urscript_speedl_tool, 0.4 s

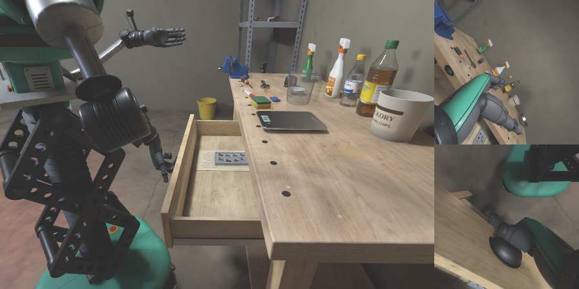R -124 449 670, 90 42 8, -42 91 -3, 0, tips 92 67 78, 19 35 102, 6 37 103, -11 37 102, -18 39 54. L -192 22 1034, 68 -12 -72, -73 -4 -68, 96, tips 15 12 123, 21 -106 124, 4 -106 125, -13 -107 122, -28 -104 102. Camera 472, 1 47 88, 100 -1 0

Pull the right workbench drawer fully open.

speedl(in_tool([-0.001, 0.048, 0.024, -0.03, 0.00, 0.00]), a=5) # right
rq_move(255) # right
set_thumb([0.000, 0.000, 0.000]) # right
set_index([0.004, -0.003, 0.006]) # right
set_middle([-0.003, 0.000, -0.001]) # right
set_ring([0.007, -0.005, 0.005]) # right
set_little([0.000, 0.000, 0.000]) # right
speedl(in_tool([0.000, 0.001, 0.000, 0.00, 0.00, 0.00]), a=5) # left
rq_move(0) # left
set_thumb([0.000, 0.000, 0.000]) # left
set_index([0.000, 0.000, 0.000]) # left
set_middle([0.000, 0.000, 0.000]) # left
set_ring([0.000, 0.000, 0.000]) # left
set_little([0.000, 0.000, 0.000]) # left
